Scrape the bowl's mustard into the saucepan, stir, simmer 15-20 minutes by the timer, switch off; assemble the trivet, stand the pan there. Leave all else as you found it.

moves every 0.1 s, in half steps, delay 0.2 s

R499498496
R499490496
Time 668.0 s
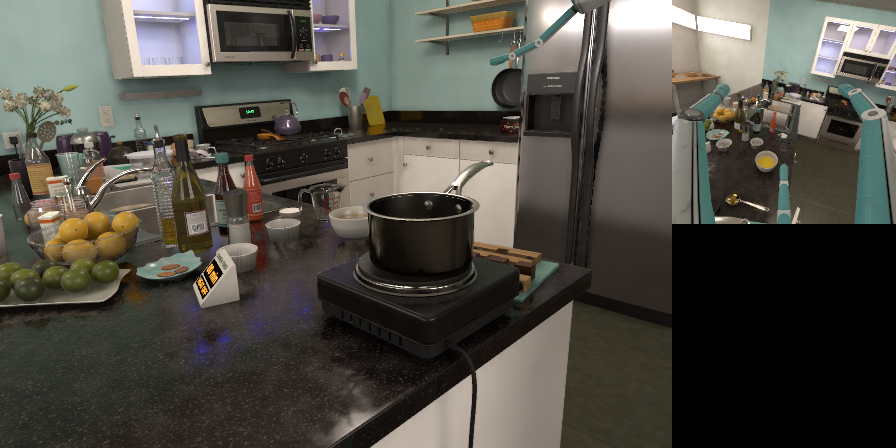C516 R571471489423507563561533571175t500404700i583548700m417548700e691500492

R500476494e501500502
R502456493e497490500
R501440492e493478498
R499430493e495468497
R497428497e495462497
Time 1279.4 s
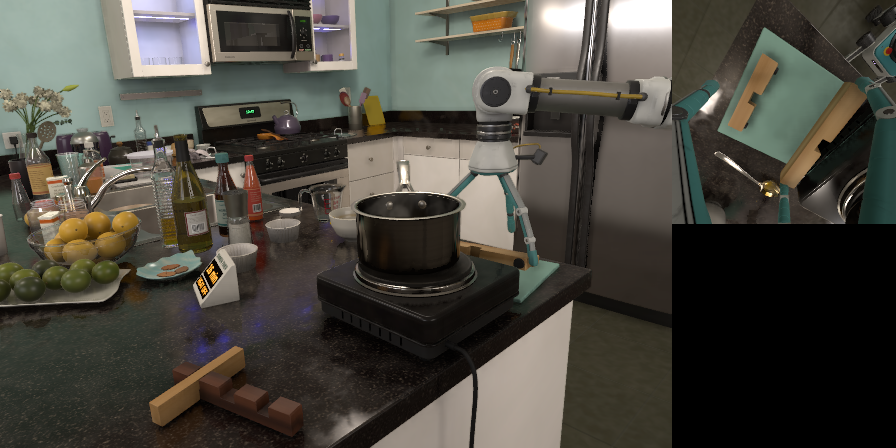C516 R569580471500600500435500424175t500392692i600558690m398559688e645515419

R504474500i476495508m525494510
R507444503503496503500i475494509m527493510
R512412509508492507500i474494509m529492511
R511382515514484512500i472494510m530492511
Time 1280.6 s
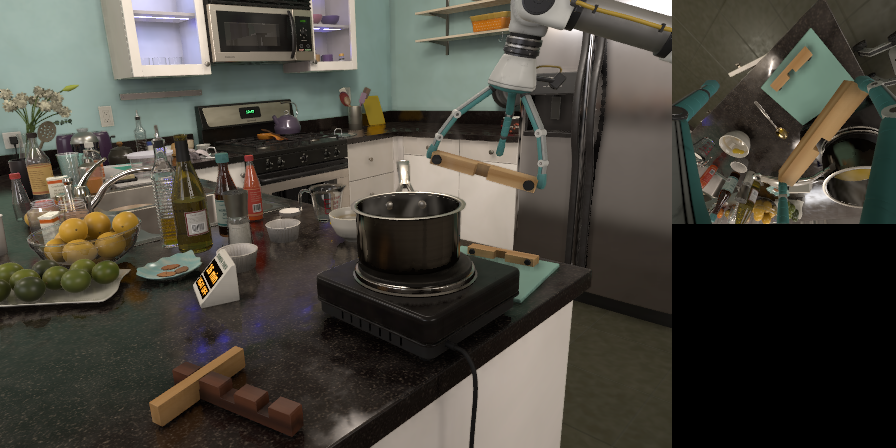C516 R569537481477596518456507411175t500392692i600555689m400555689e656501418

R465396495526472521500i460493512m542492513
R437428468527472517500i458493512m543492513
R411460443528474511500i457492513m545492513e503502499
R391482422529474509500i455492513m546491514e493512501
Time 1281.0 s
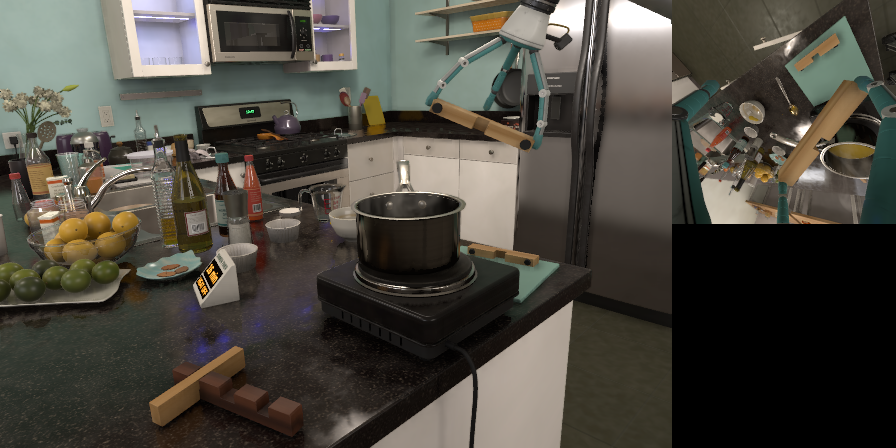C516 R565518484462589527469515406175t500392692i600555689m400555689e657498418

R382494414529474509500i454492513m547491514e488516504
R379498409529474509500i452492513m548491514
R379502409529474509500i451492513m550491513
R377502408529476509500i450492513
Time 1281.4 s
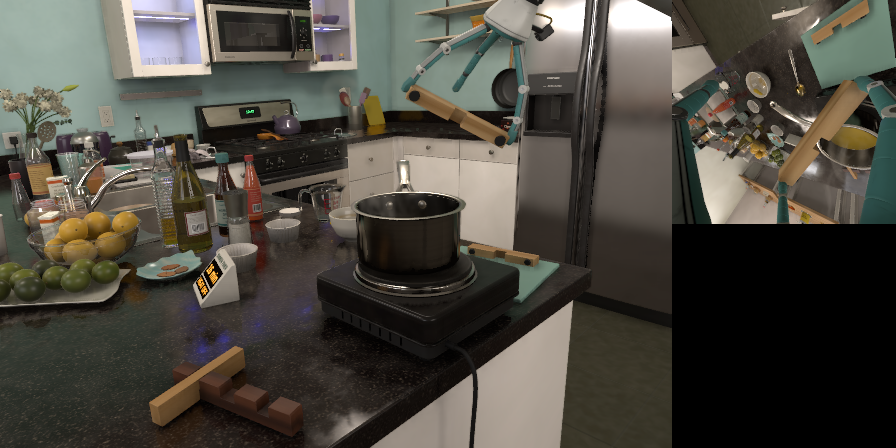C516 R547514473453581535482529406175t500392692i600555689m400555690e655500419

R377502410529476509500i448491514m551492513
R381502409529476509500i448492514
R386500413529476509500m552492513
R389500412527476507500i447492514
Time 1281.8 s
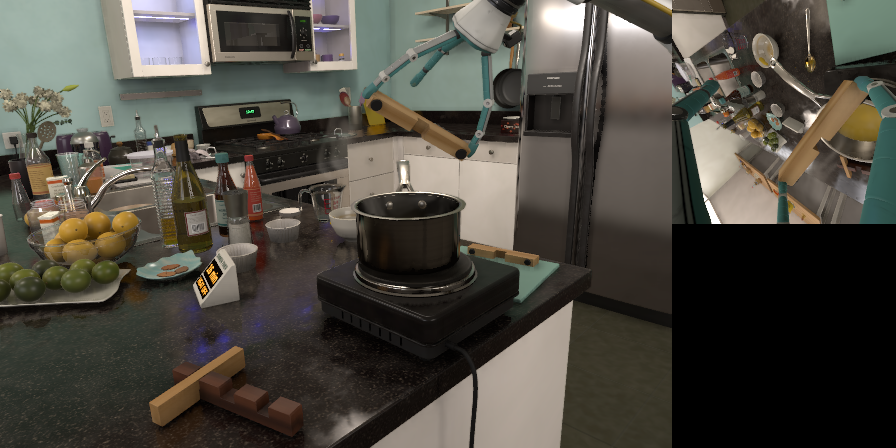C516 R527514460445573540492544410175t500392692i600555689m400555690e646504421

R387500410530478506500i447493514m552493513
R385500405531480504500
R387502401533482504500
R387502399533482503500i446493514m553493513
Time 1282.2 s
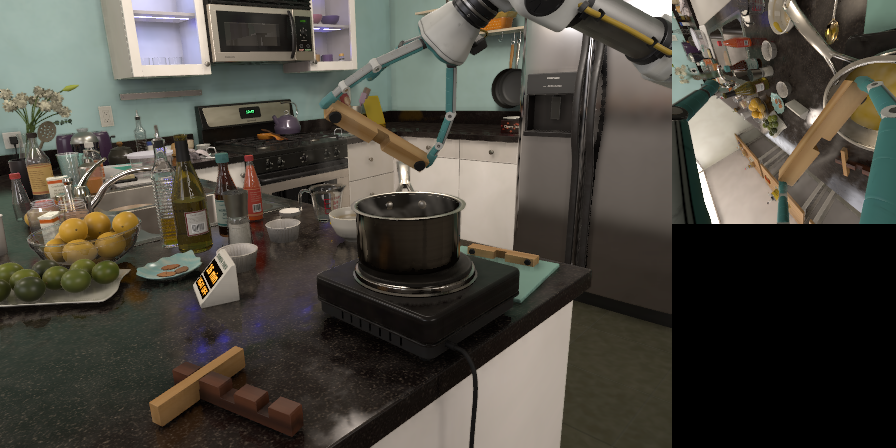C516 R508514446437564544502558418175t500392692i600556689m401555690e633508422

R388502397533482503500m553494513
R388500397534482501500i446493514
R390500398534484501500
R389502400534484501500i445493514
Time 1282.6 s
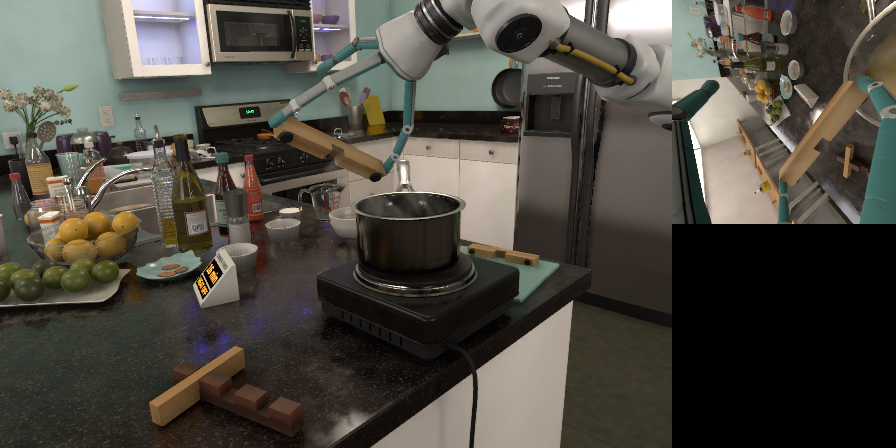C516 R489514431431554548509572431175t500392692i601557689m401556690e616511421

R389502400533484503500
R396508400533484503500i445493514m553494513
R406518400535484505500i445493514
R429542403536486508500
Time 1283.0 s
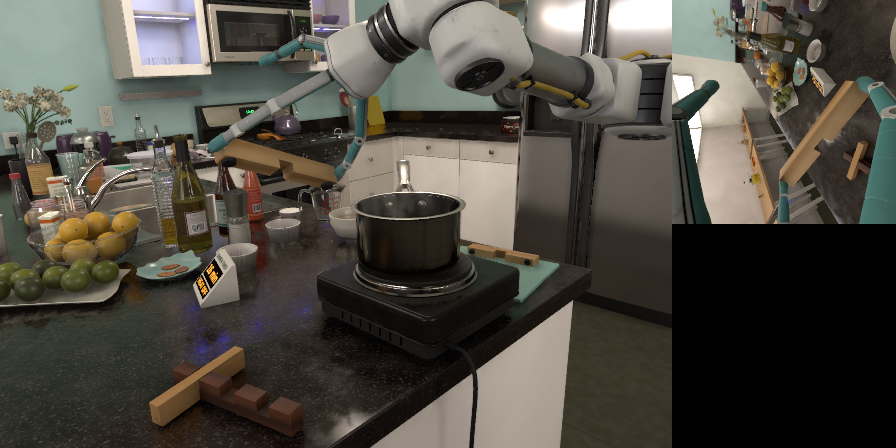C516 R471514416427545552514584447175t500392692i600557689m401556690e597512417

R459572404536490512500i445493514
R485598408537492515500
R504614409538494519500
R510618409539494520500e493590465
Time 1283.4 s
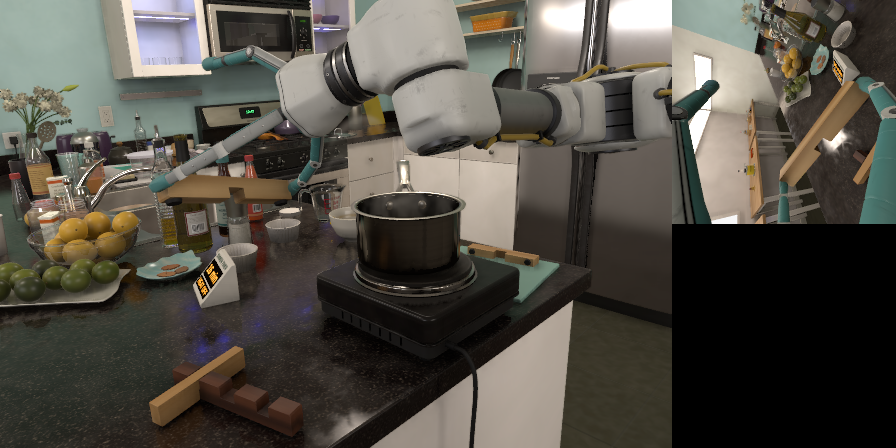C516 R460521401422531554513593466175t500392692i600558689m401557690e588520412

R514618411537496521500e490586460
R513616415536496519500e488580459
R512616421534496518500e488578454
R509610435528496516500e489568457
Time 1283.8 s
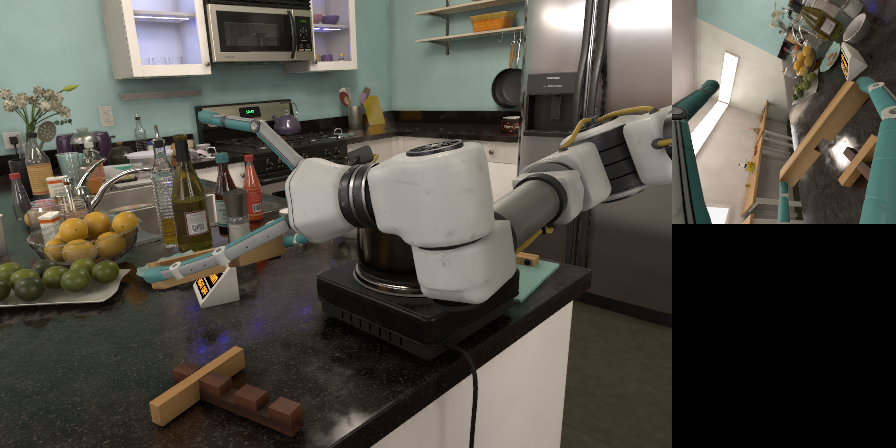C516 R461539387418511557503599486175t500392692i600558689m401557690e586534406

R507602455520496510500m554494513e495556464
R505584472510498506500e500540474
R503564486
R500538494
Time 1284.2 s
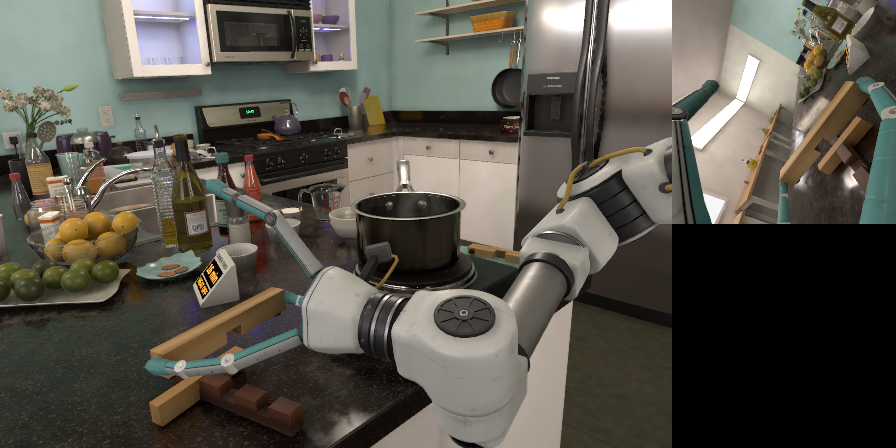C516 R462556378417496556496600501175t500392692i600558689m401557690e584544399

R499518497
hold
hold
hold
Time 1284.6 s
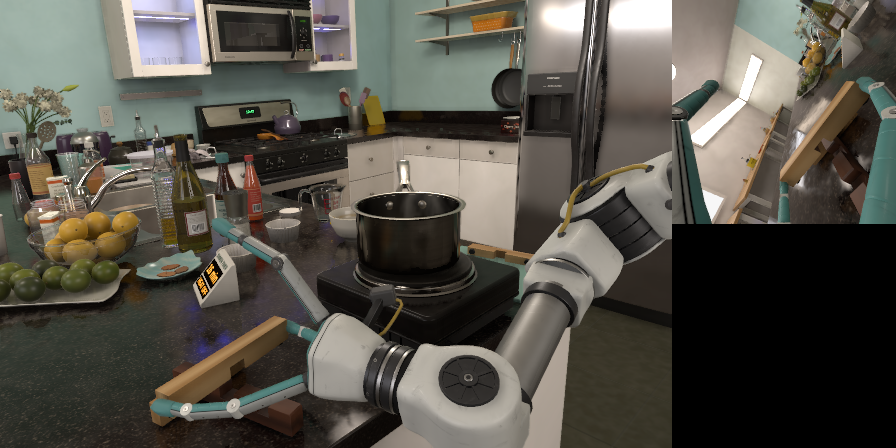C516 R462563377417495556495600502175t500392692i601558689m401557690e584546398

hold
hold
R500502496502498501500
R500508494
R501516492504496500500
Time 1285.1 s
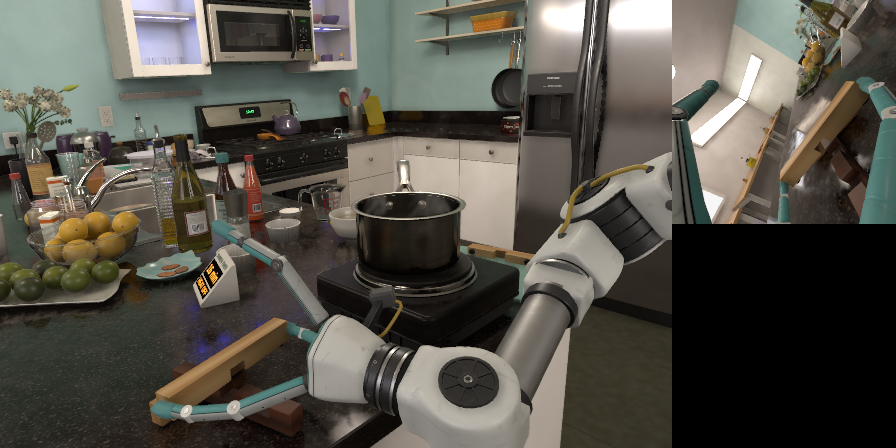C516 R462563377417495555495600502175t500392692i601558689m401557690e584546398

R501520492
R501524492
R500524494
R500520496500498500500
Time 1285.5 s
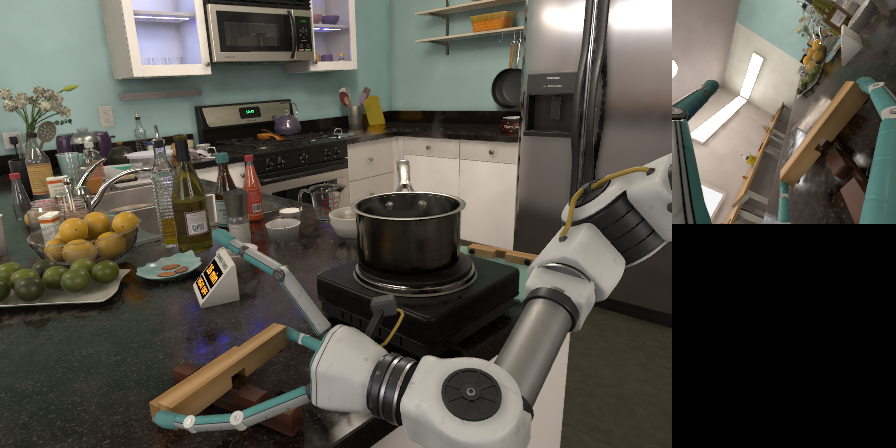C516 R462566376416494554495600503175t500392692i601558689m401557690e585547397

R499514497
Rm553494513
hold
hold
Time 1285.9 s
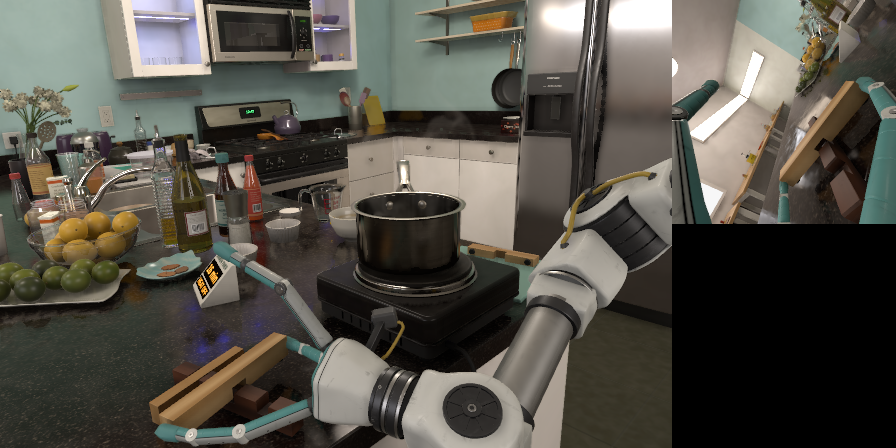C516 R462569376416494553495600503175t500392692i600558689m401557690e585548397

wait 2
R499502497
hold
R499506497
R499506497
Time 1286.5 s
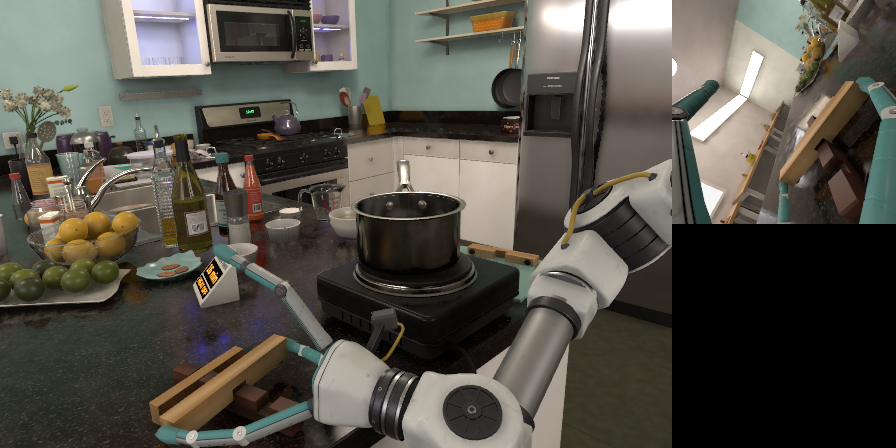C516 R462569376416494553495600503175t500392692i600558689m401557690e585549397

R501508498
R501508498
R501508498m554494513
R499508497
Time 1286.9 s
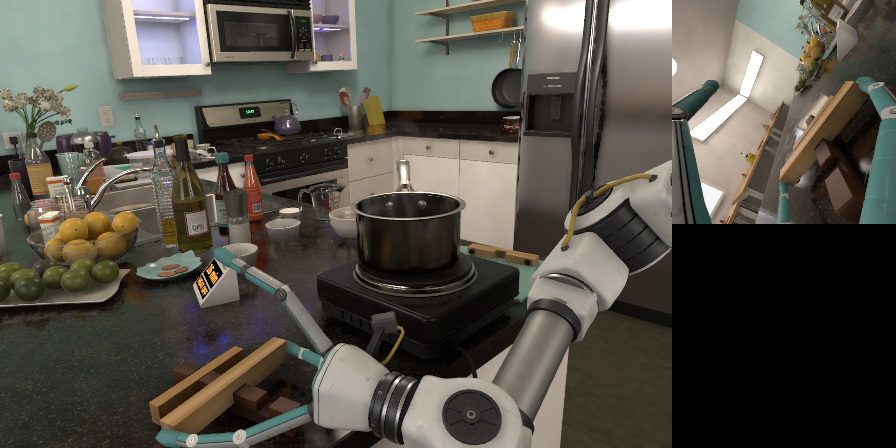C516 R462571376416494553495600503175t500392692i600558689m401557690e585549396

hold
R499502497
hold
hold
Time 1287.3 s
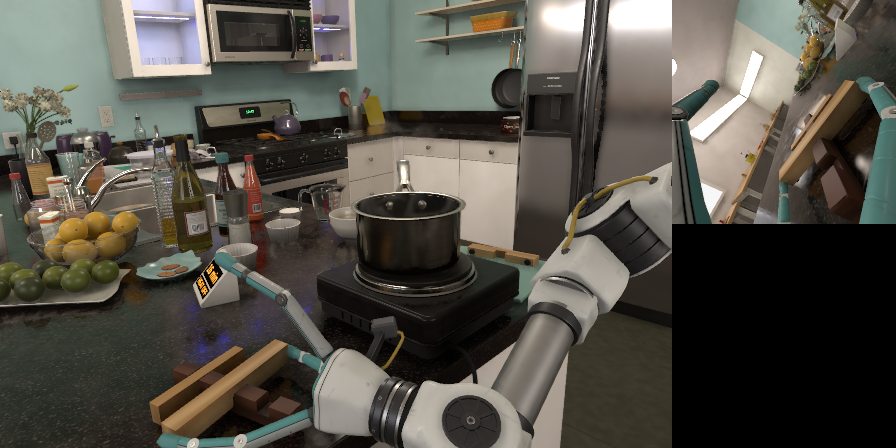C516 R462572376416494553495600503175t500392692i601558689m401557690e585550396

R498498499499500497500i445493514
R498496499496500494500
R496496500493500491500m554495513
R495496502493500491500
R496498500495500491500
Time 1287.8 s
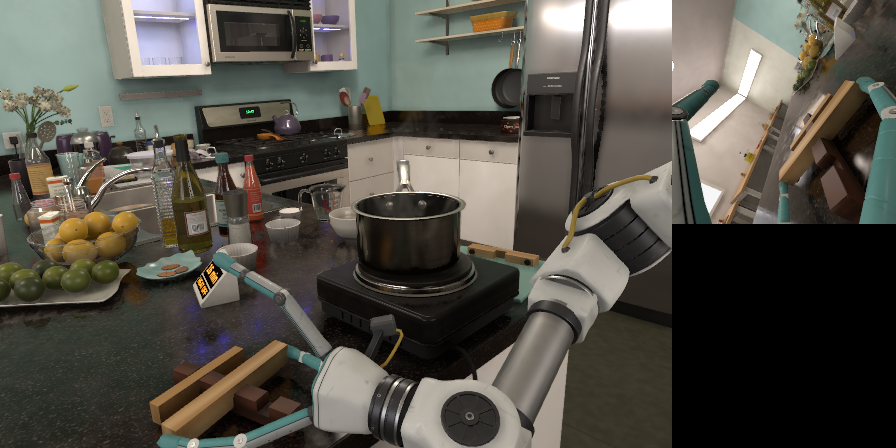C516 R462572376415497553497600501175t500392692i601558689m401557690e586549396

R498502499
R498506499
R499506497499500497500
R499506497
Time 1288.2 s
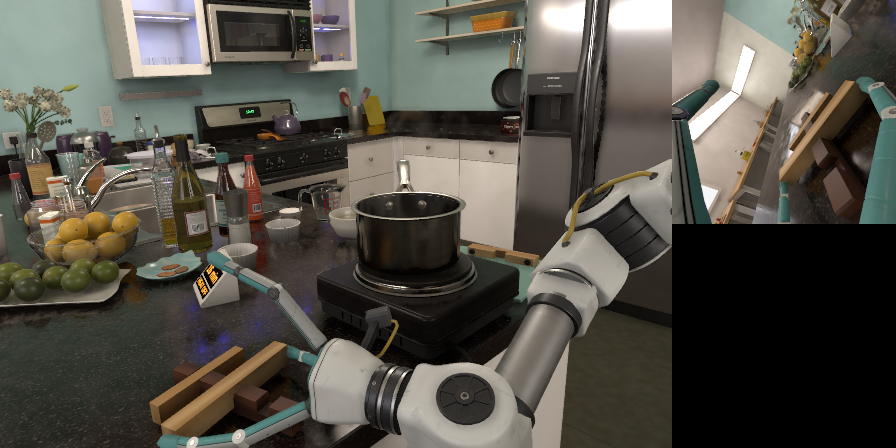C516 R461572376415501553501600499175t500392692i600558689m401557690e586549397

hold
hold
hold
R501502498
R501506498
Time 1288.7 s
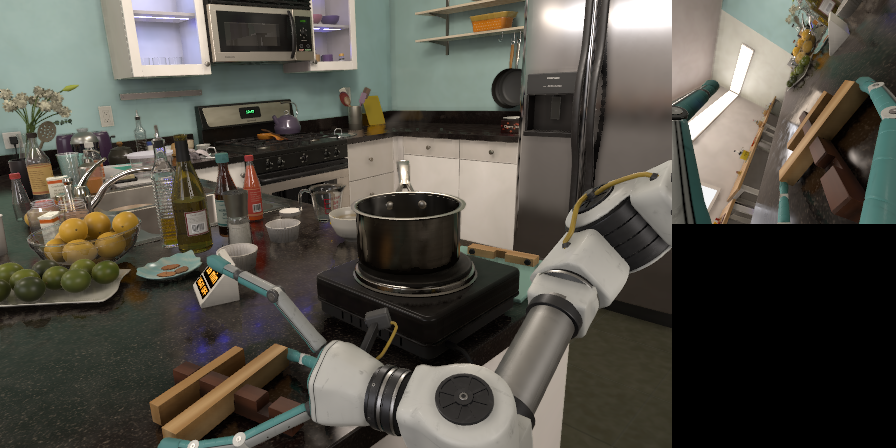C516 R461573376415502553502600498175t500392692i600558689m401557690e586549397

R501510498
R499514497
R499516497e496502499
R499518497
R499518497i445495513
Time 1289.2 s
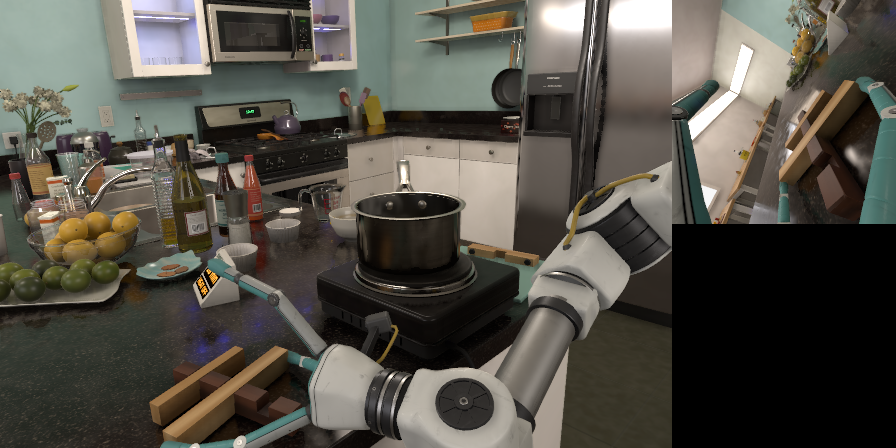C516 R461574376415502553501600498175t500392692i600557689m401557690e586549396

R498516499i444497513
R498510499i444499512
R498504499i444500512m554498512
R498496499m555499512
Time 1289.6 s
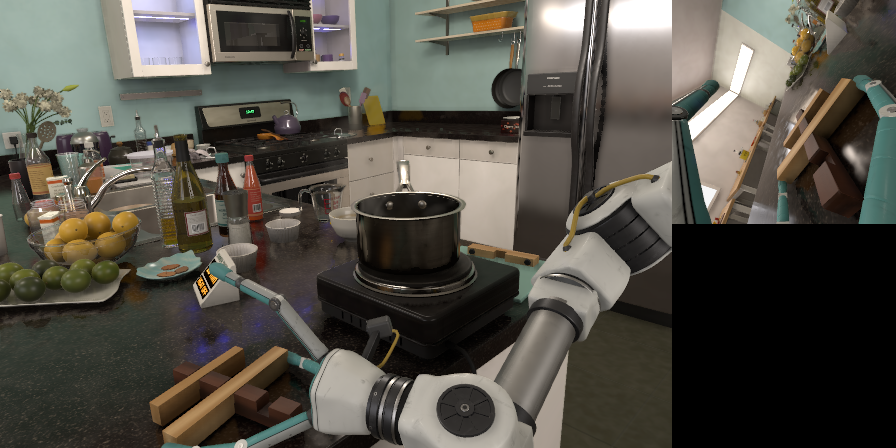C516 R462576376415502553501600498175t500392692i600553690m401554690e585549396

R498488499i443501512m555499512
R498484499i443502512m555499512
R499480497m556499512
R499484497i443500512
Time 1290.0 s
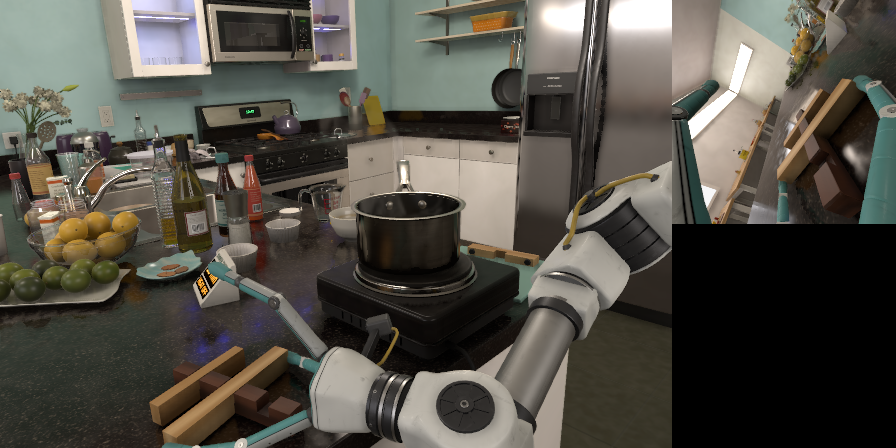C516 R462575376415503553502600498175t500392692i600556690m401556690e586549397

Ri443497512
hold
Ri443493513m556493513
Ri444491514m555492513
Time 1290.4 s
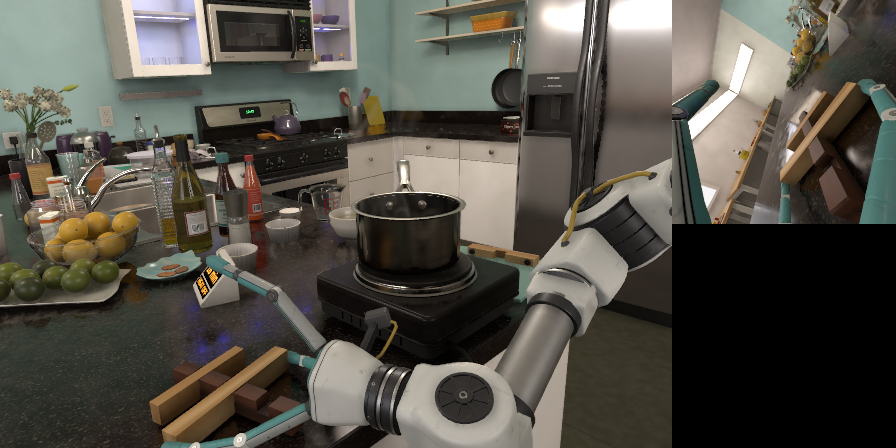C516 R461573377415502553502600498175t500392692i600563688m400561689e586548397

hold
Ri445490514m555491514
R499500497i445489514m554491514
R499502497i446488515
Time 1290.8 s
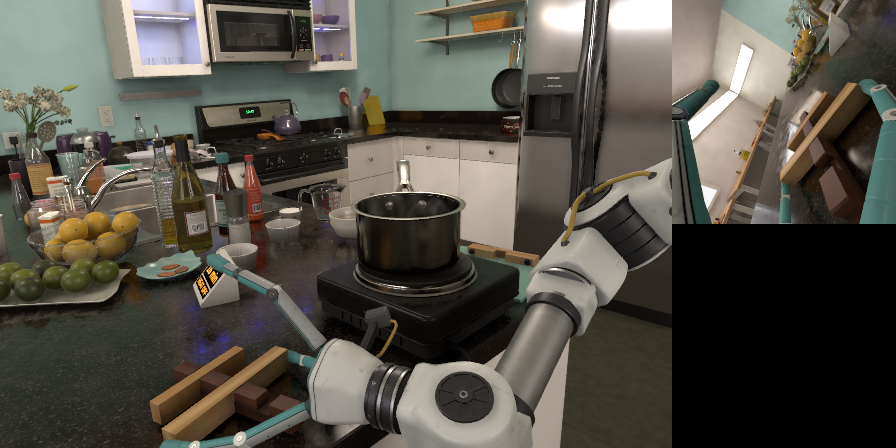C516 R461573377415502553502600498175t500392692i600563688m401560689e586548397

R499504497i446488515m554490514
R500506496i447487515m553490514
R500506496i447487515m553489514
Rt500494496i453491512m546492511
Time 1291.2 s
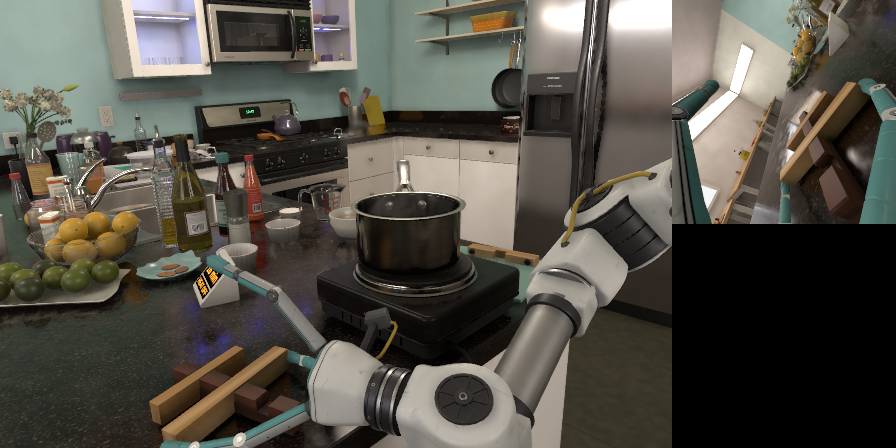C516 R461574377415502553502600499175t500392692i600561688m401560689e586549397

Rt500488492i461495508m538496508
R501502498t500485491i468500507m531500506
Ri471501507m529501507
R501502496500500500500t500495498i472501507m527501507
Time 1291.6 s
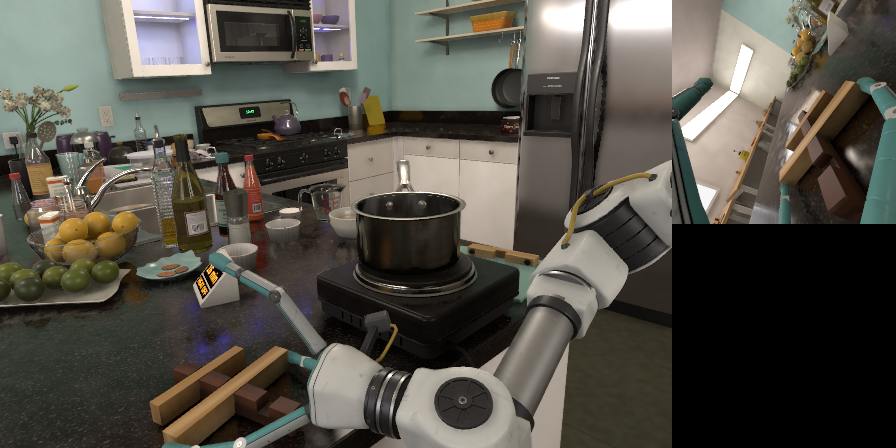C516 R461574377415502553501600499175t500380685i600559687m401560687e586549397

Ri474501507m525501507
Ri476502507m524501507
Ri478502507m522501507
Ri480503506m520501507
Ri481503506m519501506
Ri483503505m517502506
Ri484503505m515502505
Ri486504504m514502505
Ri488504504m512502504
Ri489504503m511502504
Ri491503503m509502503
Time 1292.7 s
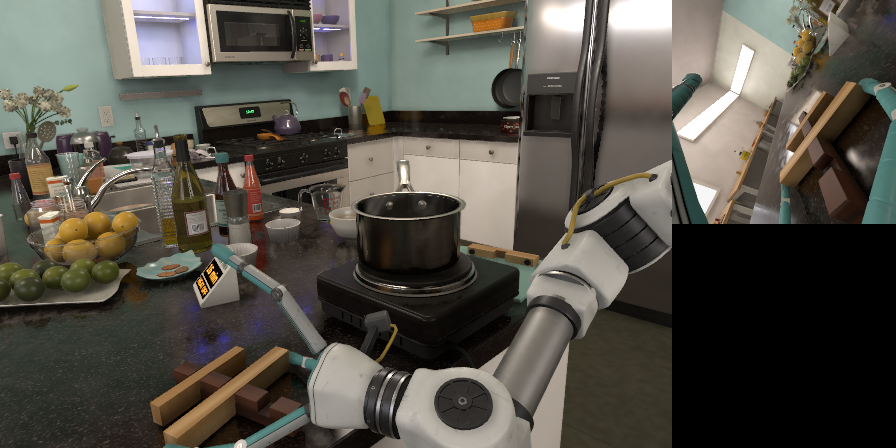C516 R461574377415501553501600499175t500375683i600561686m400561686e586549397

Ri492502503m508502503
Ri494501502m506502502
Ri495501502m505501502
Ri496500502m503501501
Ri497500501m502500501
Ri498499501m501500500
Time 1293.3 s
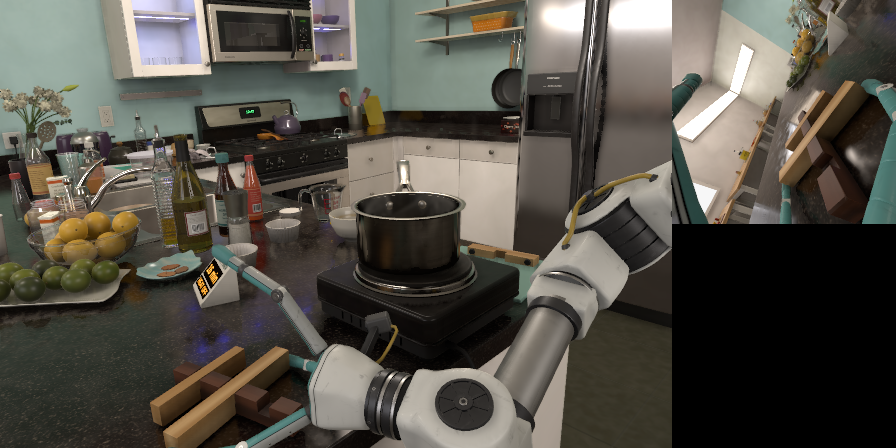C516 R461574377415502553501600498175t500375683i601564685m399563685e586549397

R499498497i500499500m499500500
Ri501499500m498500499
Ri502499499m497500499
Ri503499499m496499498
Ri504500498m496499498
Ri504500498m497500498
Rm498500499
hold
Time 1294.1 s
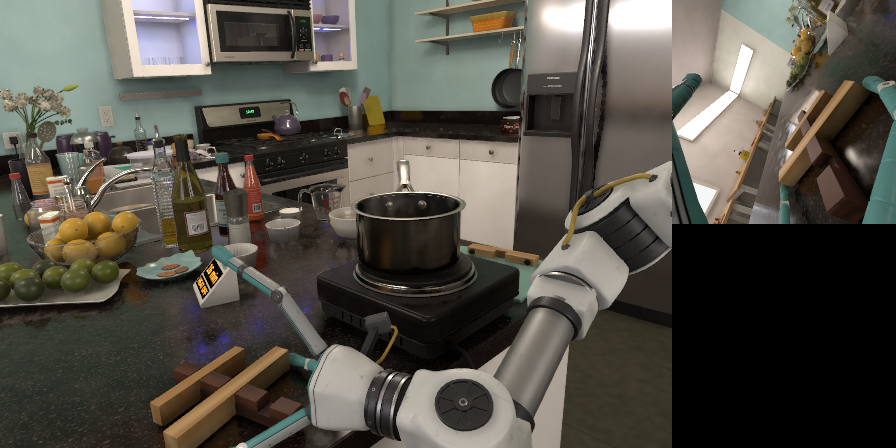C516 R461574377415502553501600498175t500375683i605562683m394562683e586549397

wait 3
R501500498
hold
hold
R500488496
R499474497
R500450500498500499500e499476514
R500430504496502499500t500504501i497498501m503498501e500466522
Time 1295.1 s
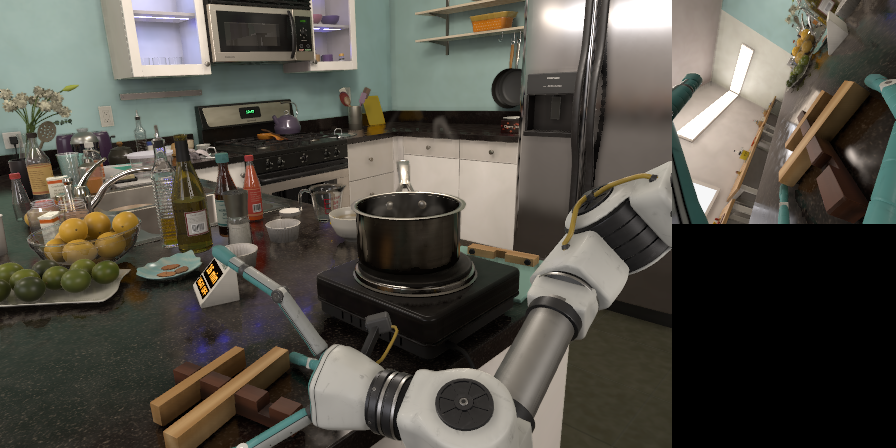C516 R461573376415502553501600498175t500375683i607562682m393562682e586549397

R500408515489504496500t500510504i492495505m508495505e503456531
R501396529480506490500t500513507i489494508m511494508e509448538
R503382546469506486500t500512509i490494509m511494509e514436545
R502372559462508481500t500512509i490494509m511494509e516424547
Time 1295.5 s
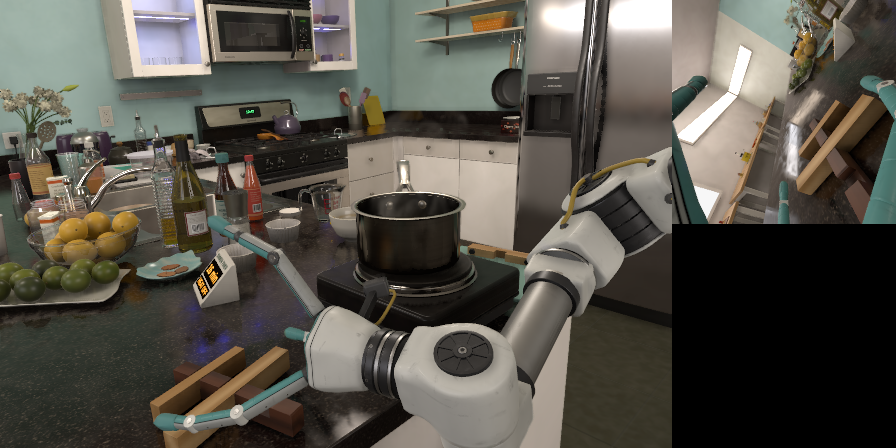C516 R462561379416507555504600493175t500385687i599558687m400558687e586543401

R503364568457510478500t500512508i489494508m511494508e514416546
R505360569455510478500t500507504i490494507m510494507e509408542
R504362571455510478500t500506503i494497503m505497503e506402539
R509366570454510480500t500503501
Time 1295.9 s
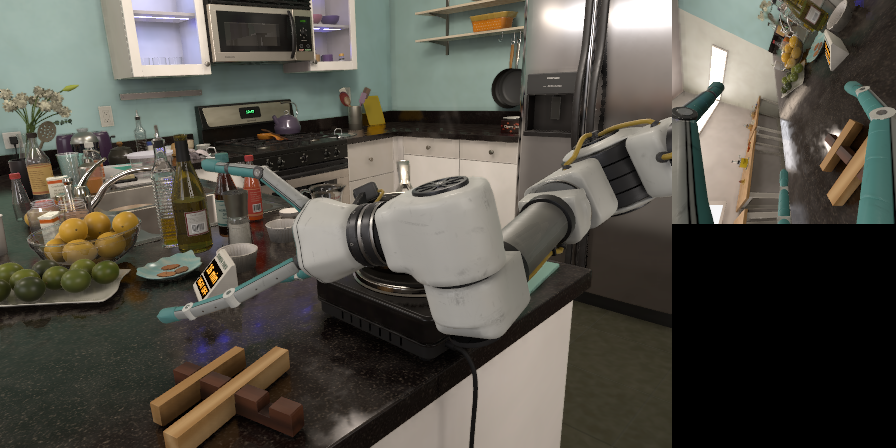C516 R462542390421528555514595470175t500400698i586550698m413550698e588530408

R520380573455512482500t500509503i491495503m508495503
R535402574457512485500t500501501i500499501m501499501
R557434579462514491500t500499500
R576462584467516496500i504502499m497502499
